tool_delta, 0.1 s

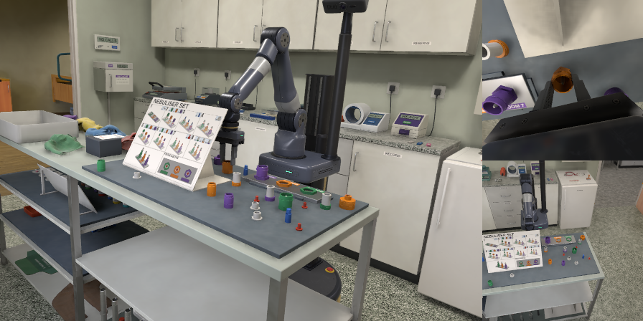R -31 356 1381, 0 100 1, -83 0 56, 39. Base. Camera 421, 1 25 97, 100 -6 0

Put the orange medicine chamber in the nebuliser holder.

R500494469500500500489
